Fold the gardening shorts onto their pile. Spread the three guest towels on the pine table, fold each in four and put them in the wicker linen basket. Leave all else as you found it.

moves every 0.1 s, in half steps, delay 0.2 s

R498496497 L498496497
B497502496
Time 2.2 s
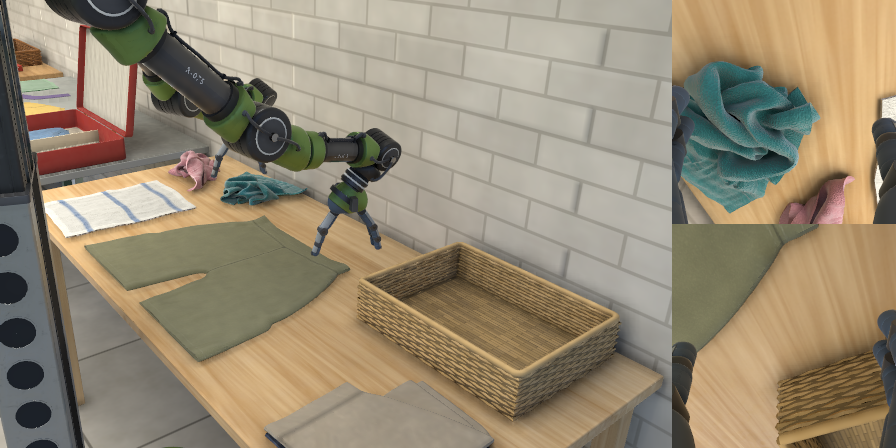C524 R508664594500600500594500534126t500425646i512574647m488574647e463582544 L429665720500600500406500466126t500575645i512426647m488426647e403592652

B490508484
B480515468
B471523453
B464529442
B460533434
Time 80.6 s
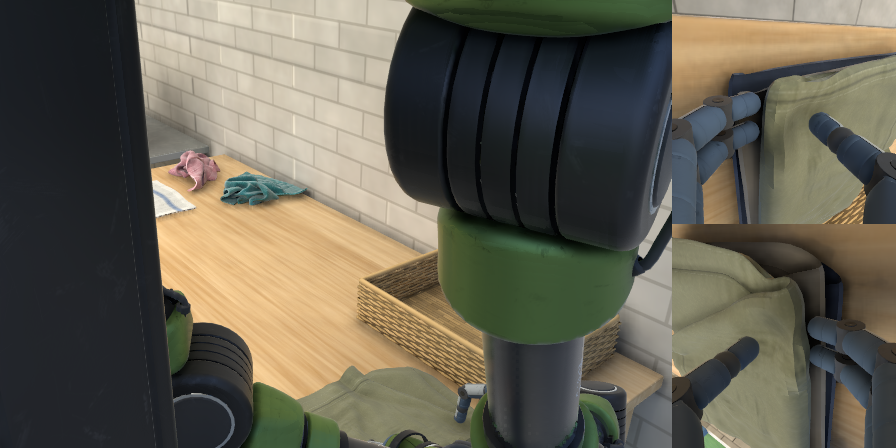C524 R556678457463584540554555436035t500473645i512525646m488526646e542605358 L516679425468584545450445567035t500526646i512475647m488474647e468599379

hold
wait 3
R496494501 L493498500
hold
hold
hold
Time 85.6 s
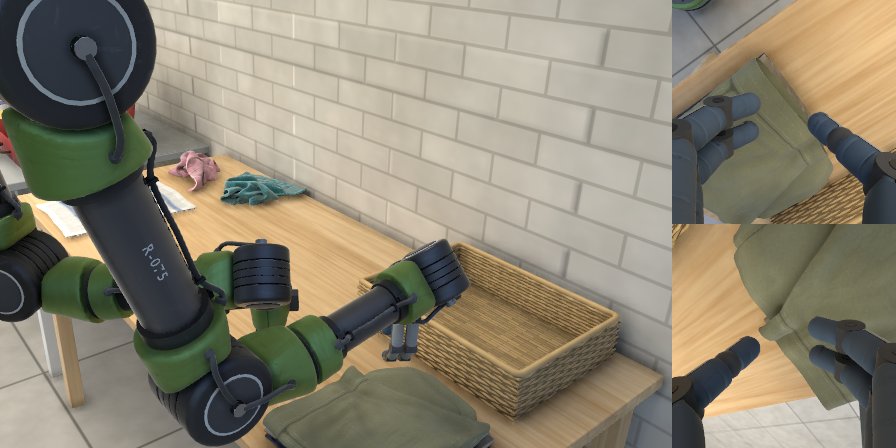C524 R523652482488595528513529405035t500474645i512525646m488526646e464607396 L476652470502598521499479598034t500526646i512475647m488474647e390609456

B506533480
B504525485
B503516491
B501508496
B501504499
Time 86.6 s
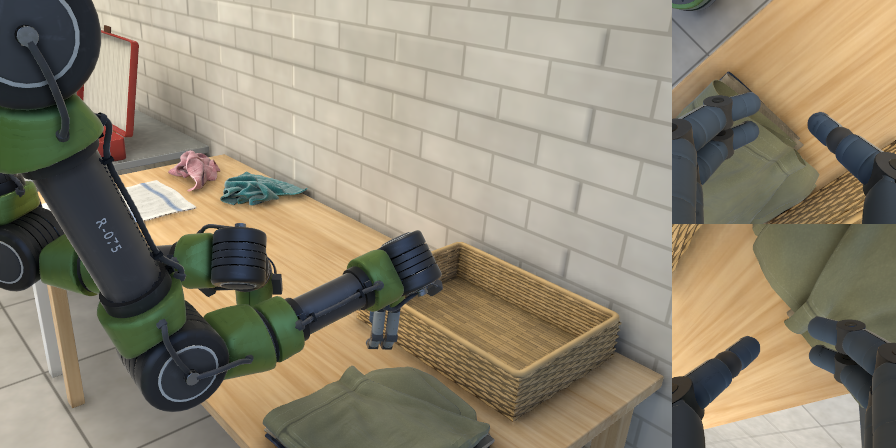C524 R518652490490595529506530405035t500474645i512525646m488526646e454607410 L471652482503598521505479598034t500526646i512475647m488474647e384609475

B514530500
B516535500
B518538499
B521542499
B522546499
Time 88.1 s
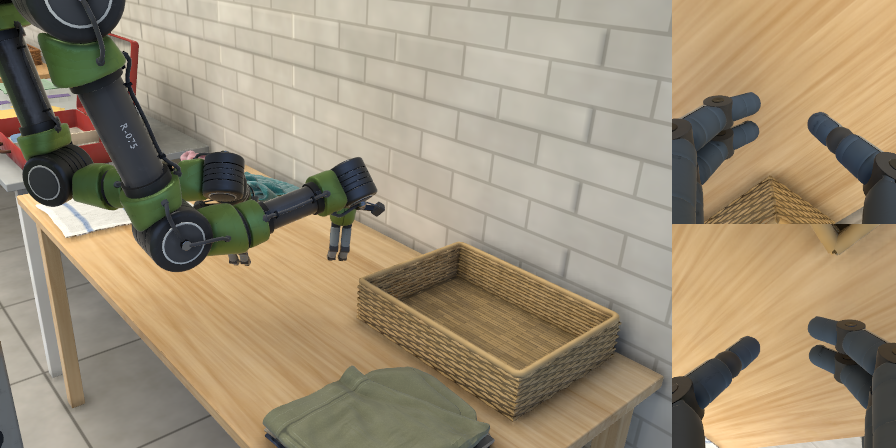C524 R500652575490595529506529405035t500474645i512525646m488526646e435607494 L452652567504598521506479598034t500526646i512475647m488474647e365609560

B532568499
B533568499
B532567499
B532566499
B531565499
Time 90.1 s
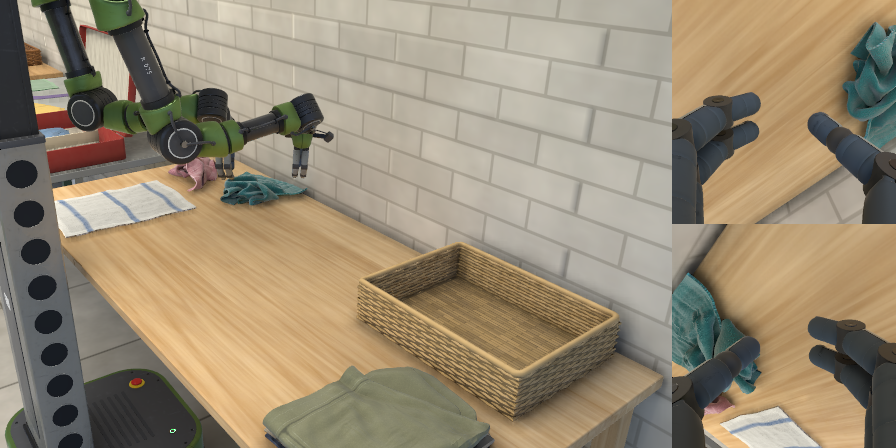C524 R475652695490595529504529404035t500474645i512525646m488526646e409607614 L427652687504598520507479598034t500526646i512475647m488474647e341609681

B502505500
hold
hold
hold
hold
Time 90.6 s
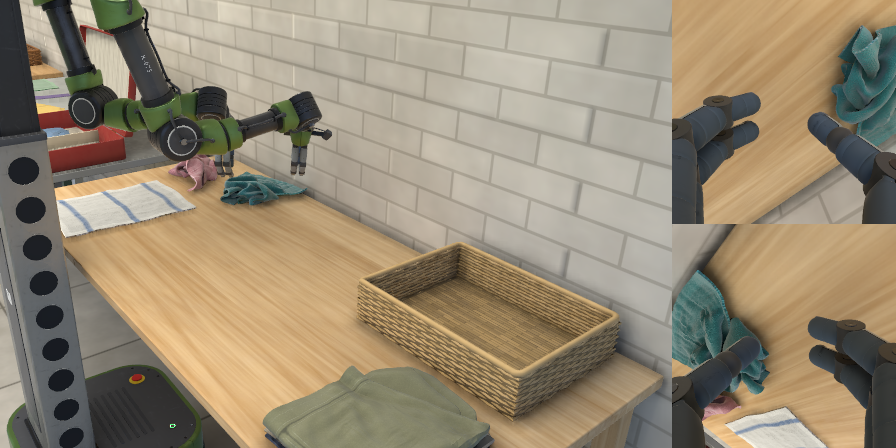C524 R474652697490595529504529404035t500474645i512525646m488526646e408607617 L426652689504598520507479598034t500526646i512475647m488474647e340609684

hold
hold
hold
hold
hold
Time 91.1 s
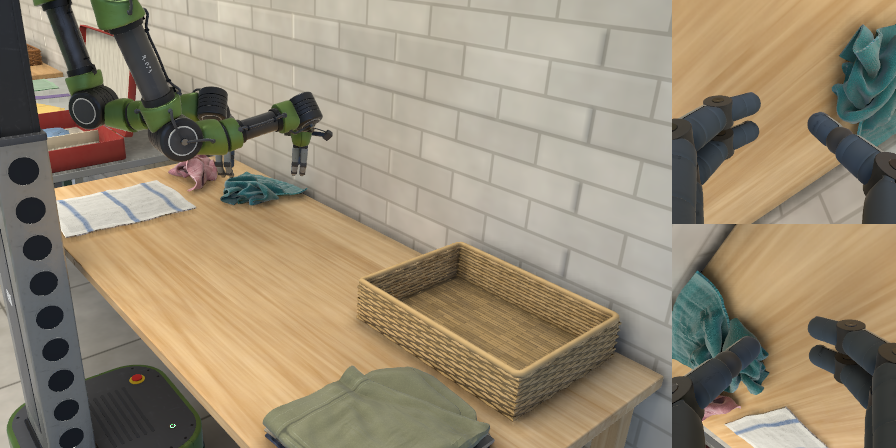C524 R474652697490595529504529405035t500474645i512525646m488526646e408607617 L426652689504598520507479598034t500526646i512475647m488474647e340609684

R497502499 L497502499
R497514499e501516502 L497514499e500516500
R497532499e501534502 L498532501e500534500
R497550499e501548502 L498550501e500550500
R498558501e501554502 L498560501e500554500
R498558501e501554502 L497558499e500554500
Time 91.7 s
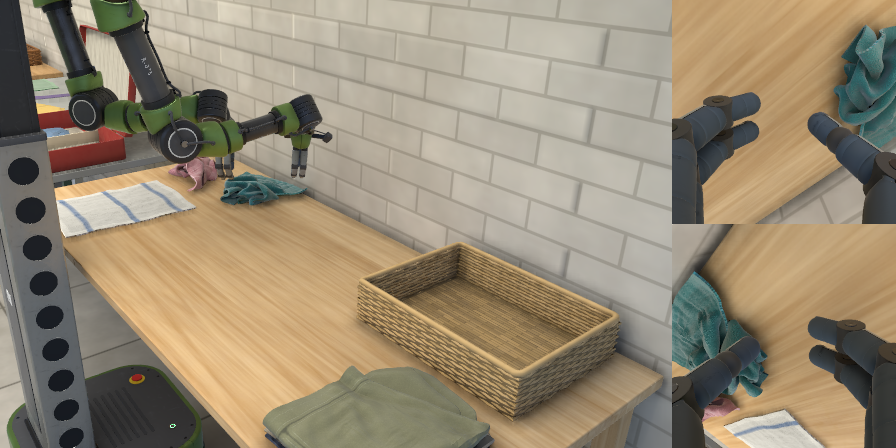C524 R474656697490595529504529405035t500474645i512525646m488526646e408611617 L426656689504598521507479598034t500526646i512475647m488474647e340613684

R498554501e501554502 L497554499e500554500
R497550499e501554502 L497552499e500554500
R497550499e501554502 L497552499e500554500
R497546499e501554502 L497548499e502554499
R497534499e503552501 L497536499e503552501
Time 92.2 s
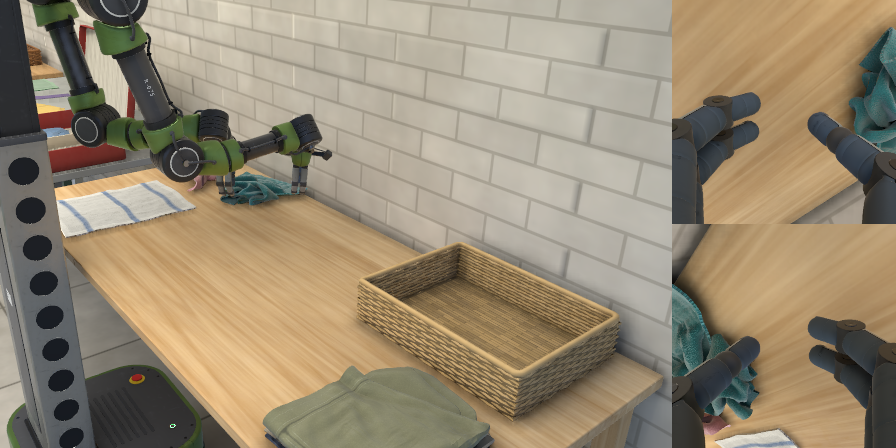C524 R474668697490595529504529405035t500474645i512525646m488526646e408623617 L426668689504598521507479598034t500526646i512475647m488474647e340624684

R497518499
hold
hold
R497498499
hold
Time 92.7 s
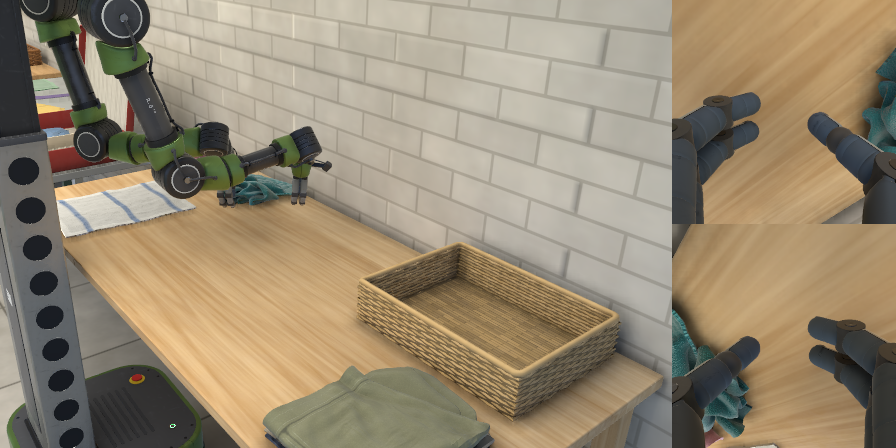C524 R474674697490595529504529405035t500474645i512525646m488526646e408630617 L426674689504598520507479598034t500526646i512475647m488474647e340631684

L498498501
Rt500499500i500501500m500501500 Lt500501500i500499500
R498496501t500497500i500503500m500502500 L498494504501498497500t500503500i500497500m500498500
R497494502501498497500 L494490509501494494500
R493490504501496494500m500502500 L489484517501488490500m500498500
R492488505500494493500 L485480522500482486500
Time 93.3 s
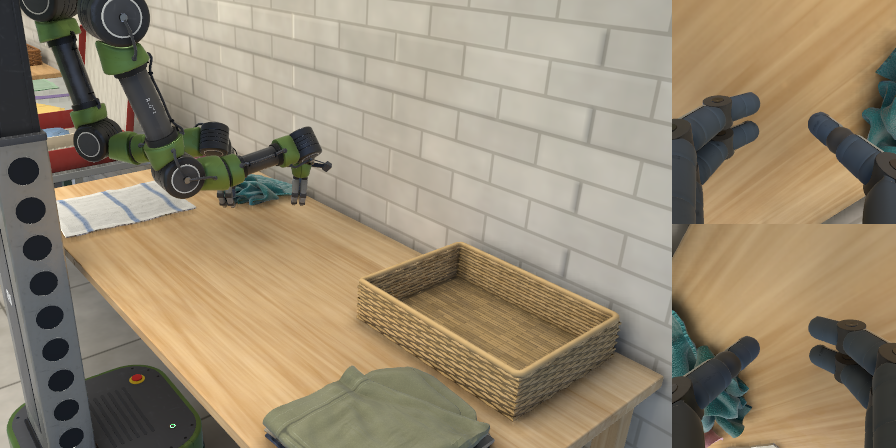C524 R474674697490595529504529405038t500472645i512527646m488527647e408629617 L426674690505598521507479598037t500528646i512473647m488474647e339631684

R489486509501492490500 L483476528498478479500
R490486511501490490500 L481472534499476477500
R489484512502490489500 L479468538500474474500
R487482513501490487500 L477466541502472470500
R485482514501488487500 L476466544501472468500
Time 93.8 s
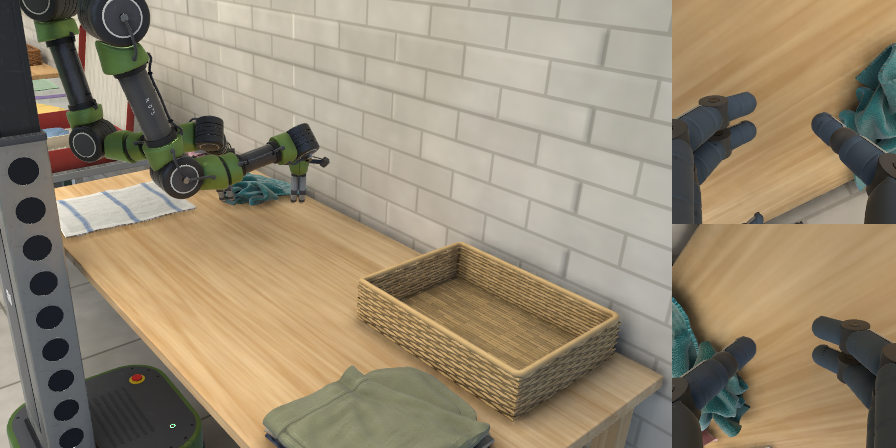C524 R473673699494596529510529405040t500471645i512528646m488528647e407630617 L424670694513597521493480598040t500529646i512472647m488472647e335632685

R487484516500488486500 L476466544501472466500
R488484518500488486500 L477468546500470467500
R488484518500490486500 L479470545500470467500
R488484518501490487500 L479474545500470467500
R488486515501490487500 L479476545498470468500
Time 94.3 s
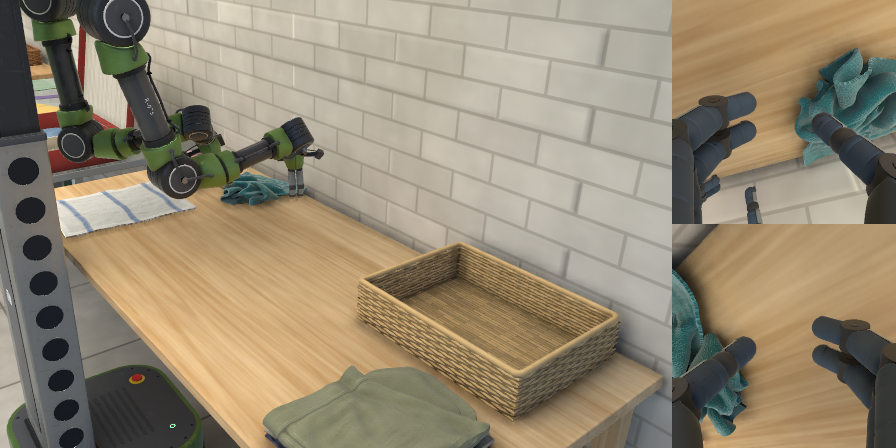C524 R471670702501596529522528407040t500471645i512528646m488528647e405630617 L420663704531591526466485593040t500529646i512472647m488472647e325633689

R487486516500490488500 L479480545496468469500
R488488518498490487500 L481482544497468471500
R488488518498490487500 L481484544497468473500
R488490518500490488500 L482486545497468473500
R488490518500490488500 L482488545494468473500
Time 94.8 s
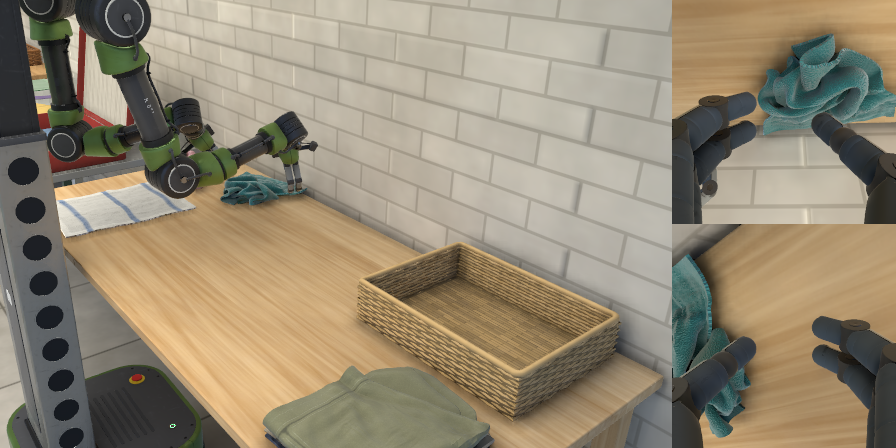C524 R469667706508595529531525408040t500471645i512528646m488528647e404630618 L416659714545583533444497583040t500529646i512472647m488472647e318634690

R489492519498490489500 L482490545492468474500
R487490520498490489500 L482490545491468475500
R487490520498490489500 L483488547492468477500
R490490521498492489500 L483490547490468478500
R490492521498492489500 L485490546489468476500
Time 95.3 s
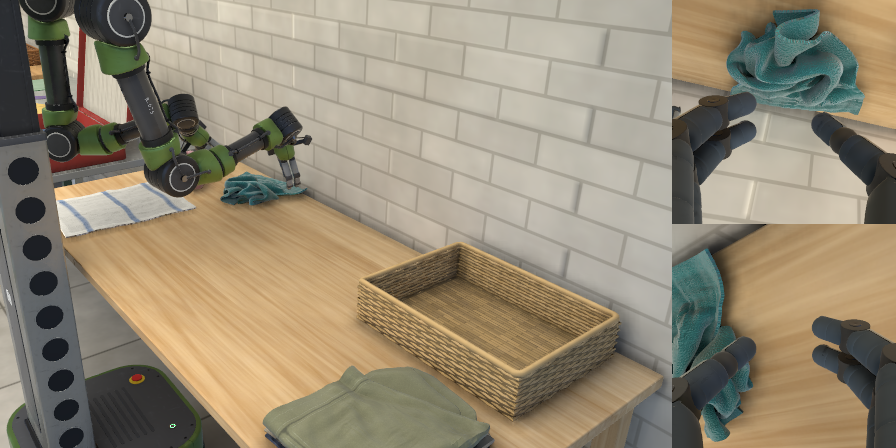C524 R466666710514595529540521411040t500471645i512528646m488528647e404630620 L413657724551576540427514567040t500529646i512472647m488472647e314633690

R490492521498492489500 L485490546486468475500
R488492522498490489500 L486490548486468475500
R489492524498492489500 L486490548485468477500
R489492524498492489500 L486492548483468478500
R490492525498492489500 L487490547482468476500
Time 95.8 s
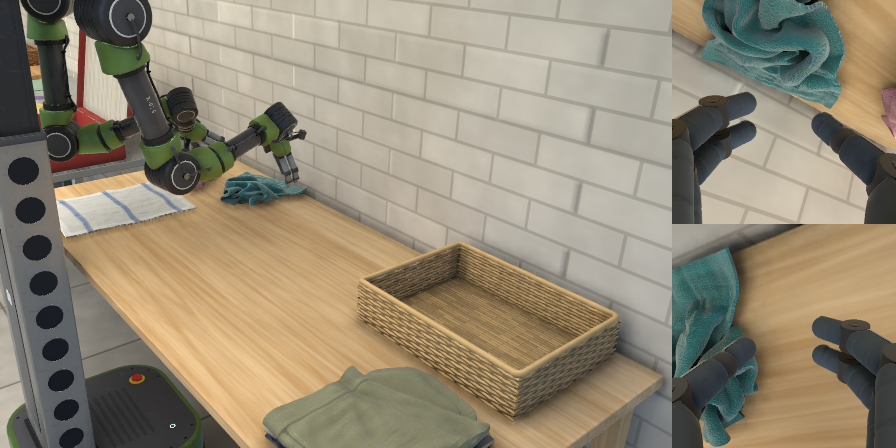C524 R465665715520594528547516413040t500471645i512528646m488528647e404629622 L410655735554571546418533546040t500529646i512472647m488472647e313633689

R490492525496492491500 L487492547479468475500
R490492525496492491500 L489492548479468475500
R490494525496492491500 L487492549477470477500
R490494525496492491500 L487492549477470477500
R490494525496492491500 L487492549479472478500
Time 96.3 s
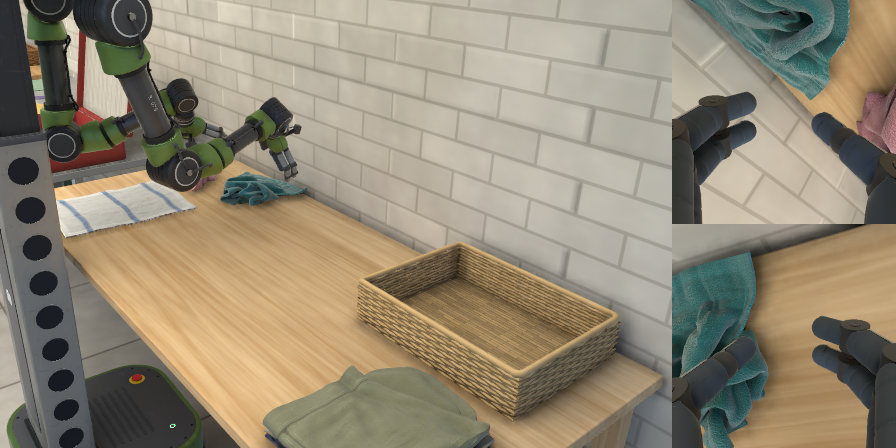C524 R463664721525593527553511416040t500471645i512528646m488528647e405628625 L408654745555568549417552520040t500529646i512472647m488472647e315633688

R490494525496494491500 L489494548480476480500
R492496524497494492500 L490494547479480483500
R492496524497494492500 L490496543480484484500
R494496520 L491496537482488488500
R495496518497496495500 L493498529486492490500
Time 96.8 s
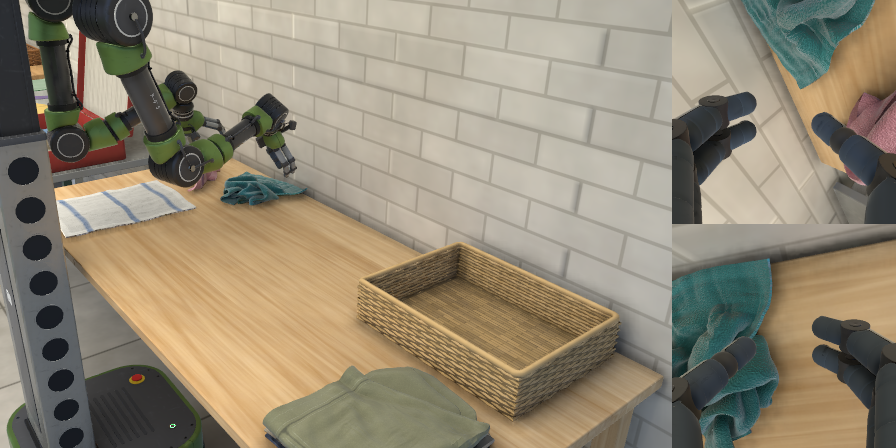C524 R462664726529592526558505418040t500471645i512528646m488528647e405627629 L406653756556568548424565496040t500529646i512472647m488472647e318634689

R494496513 L495498525489494495500
R496496508498498497500 L495498515493496497500
L497498509
L497498502497500499500
hold
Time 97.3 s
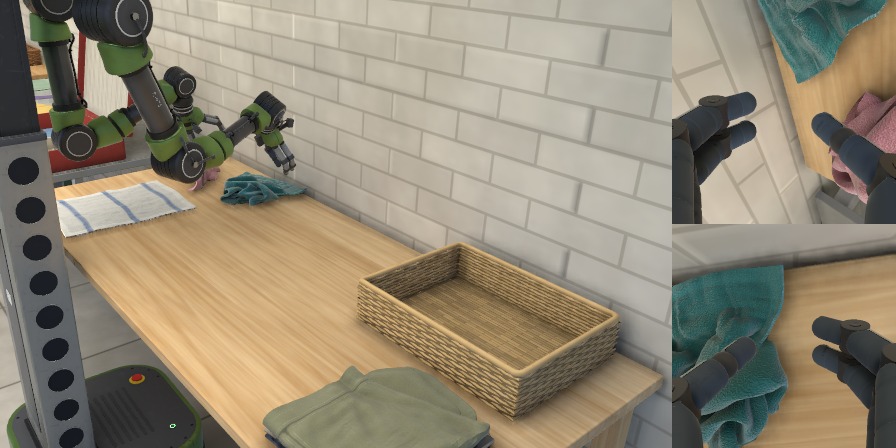C524 R461663730532592525560501420040t500471645i512528646m488528647e406626631 L405653761557569545429569486040t500529646i512472647m488472647e320634691

L499496498
hold
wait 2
R501498497 L501498494
hold
L501498494
